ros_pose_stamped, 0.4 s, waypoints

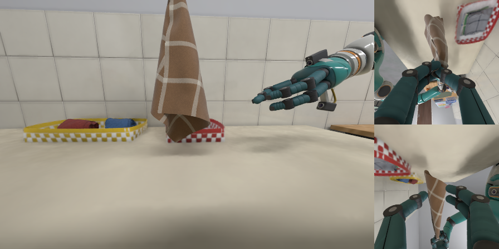R 448 -189 926, 0 91 -42, -100 -1 -2, 34, tips 0 -26 146, 12 25 146, -12 25 147. L 441 15 1137, 3 -46 -89, 98 -16 12, 0, tips 0 5 146, 12 0 147, -12 -4 148. Base. Head -3 12. Camera 185 -5 930, 98 -5 -21, -5 -100 0
right_pose: {position: {x: 0.4481, y: -0.1892, z: 0.9263}, orientation: {x: -0.603, y: 0.588, z: 0.376, w: 0.386}}
right_gripper: {position: 0.0341}
right_thumb: {thumb_x: 0.0000, thumb_y: -0.0260, thumb_z: 0.1455}
right_index: {index_x: 0.0115, index_y: 0.0251, index_z: 0.1465}
right_middle: {middle_x: -0.0115, middle_y: 0.0253, middle_z: 0.1468}
left_pose: {position: {x: 0.4412, y: 0.0147, z: 1.1366}, orientation: {x: 0.748, y: 0.621, z: -0.137, w: 0.192}}
left_gripper: {position: 0.0000}
left_thumb: {thumb_x: 0.0000, thumb_y: 0.0049, thumb_z: 0.1455}
left_index: {index_x: 0.0115, index_y: -0.0002, index_z: 0.1465}
left_middle: {middle_x: -0.0115, middle_y: -0.0036, middle_z: 0.1477}
base: {forward: 0.0000, left: 0.0000, turn_left: 0.000}
head: {pan: -0.051, tilt: 0.210}

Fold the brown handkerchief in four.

right_pose: {position: {x: 0.4482, y: -0.1892, z: 0.9261}, orientation: {x: -0.603, y: 0.588, z: 0.376, w: 0.386}}
right_gripper: {position: 0.0348}
right_thumb: {thumb_x: 0.0000, thumb_y: -0.0265, thumb_z: 0.1456}
right_index: {index_x: 0.0115, index_y: 0.0252, index_z: 0.1466}
right_middle: {middle_x: -0.0115, middle_y: 0.0252, middle_z: 0.1462}
left_pose: {position: {x: 0.4414, y: 0.0158, z: 1.1367}, orientation: {x: 0.807, y: 0.542, z: -0.103, w: 0.208}}
left_thumb: {thumb_x: 0.0000, thumb_y: -0.0091, thumb_z: 0.1381}
left_index: {index_x: 0.0115, index_y: 0.0099, index_z: 0.1413}
left_middle: {middle_x: -0.0115, middle_y: 0.0090, middle_z: 0.1417}
base: {forward: 0.0001, left: 0.0001, turn_left: 0.000}
